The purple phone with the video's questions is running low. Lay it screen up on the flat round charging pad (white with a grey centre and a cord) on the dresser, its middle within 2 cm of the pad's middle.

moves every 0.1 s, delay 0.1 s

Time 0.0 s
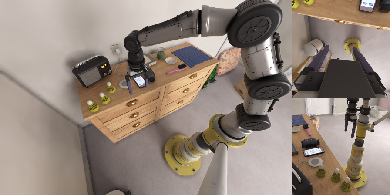C553 R488602336500600500585500552080e555519312

hold
R500501503501500501500
R500503509502500501496
R499507519505500503500
R499511529508501505492
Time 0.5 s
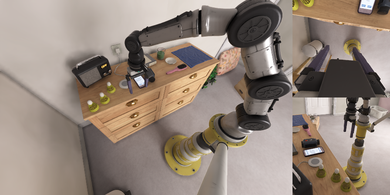C553 R488603339498600502585500552076e555519312

R499513538511501506500
R498515545513501507496
R498517548514501508500
R498518549515501508496
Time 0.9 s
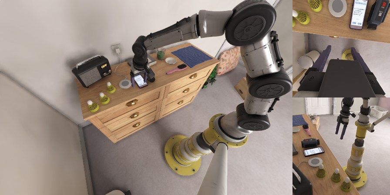C553 R488610356489597519586500551067e556520315

R498518549514501508500
R498517549514501508496
R498517549515501508500
R498518548515501508497
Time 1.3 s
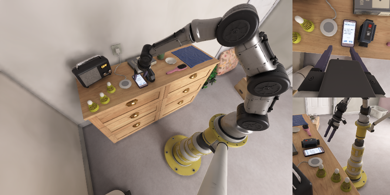C553 R487617378478589540587499549059e555523321

R497520544513501508500
R496523539512501507500
R495525531510501506500
R494526523508501505500
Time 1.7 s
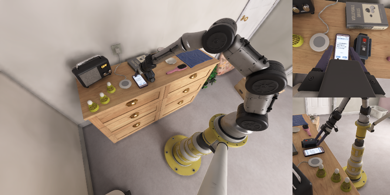C553 R486627396470577556588500548056e553532328

R495521515505500503500
R497515508503500501500
R498508504502500501500
hold
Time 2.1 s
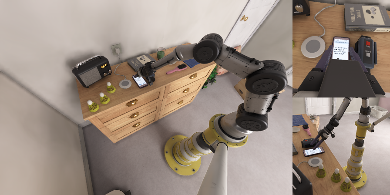C553 R484636402467572561588500548056e551543331

hold
hold
R500501500
R500506501
R499512503
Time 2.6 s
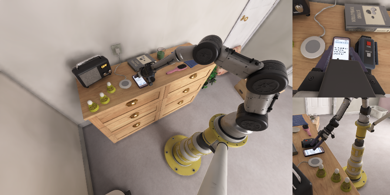C553 R484636402467572561588500548056e551545331

R499516503
R500515503
R500511502
R500507500
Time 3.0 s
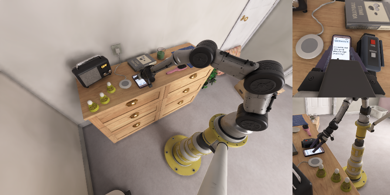C553 R483642403467572561588500548056e550549333

R501503497
R502501493
R505500487
R508500482499501499500
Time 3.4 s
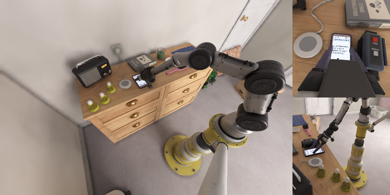C553 R484643402466572561588500548056e550551332

R509501479
R509501477499500500500
R510501477
R510501477499500499500
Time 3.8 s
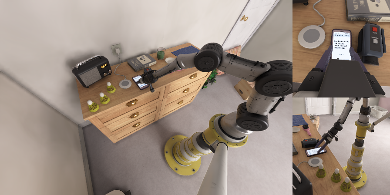C553 R487643393467572561588500547056e553548326

R509500478498500499500
R508500480
R506500485
R504501491
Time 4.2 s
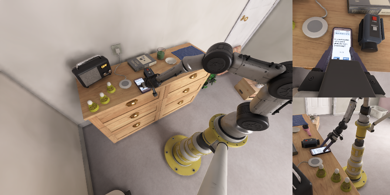C553 R491643384468574559588500548056e557546321

R502500496
R500500498499500499500
hold
hold
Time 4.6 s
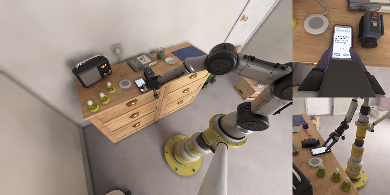C553 R493643381468574559588500547056e558545319

R498497504501499501500
R496494508502499501500
R493495516
R491498522e490501515
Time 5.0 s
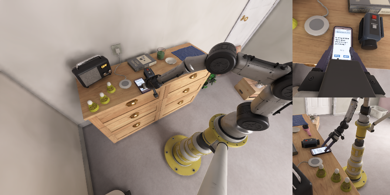C553 R492642382467573559588500548056e558545320

R492502519500499500500e491503513
R495506511e494506508
R498506506
R499505501
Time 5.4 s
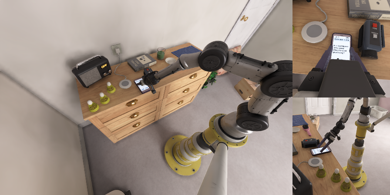C553 R488643390467573559587500549056e554547325

R501504497
R504504494
R507504489
R509504485499500499500
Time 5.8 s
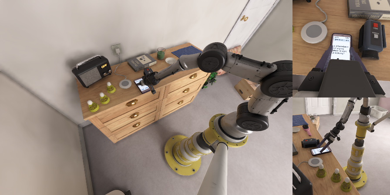C553 R488643390466573560587500549056e555547325

R510504484498500499500
R509504484
R507504487
R505504491
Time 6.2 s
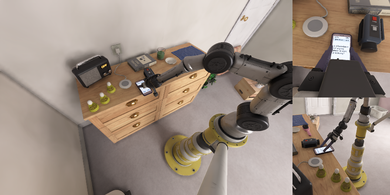C553 R492643384467573559587500549056e558546321

R504504495
hold
R502504498
hold
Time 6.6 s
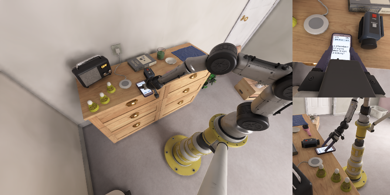C553 R493643382466573559587500549056e559545320

R502503498499500499500
R502501498500500498500
R502497497502499498500
R503491496505497496500
R504486495508495494497
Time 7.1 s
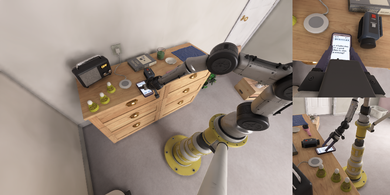C553 R494643381468573560586497550056e559545319

R507487492512493492500
R509489490516491491496
R511493488518490489500
R512495488518490488497
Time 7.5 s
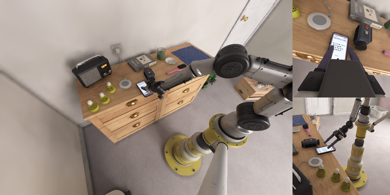C553 R497637377469563571578475557049e562544314

R513496488519489488500
R512496488519489489497e503505489
R512497488519489489500e499504491
R513497488519490488496e496503493
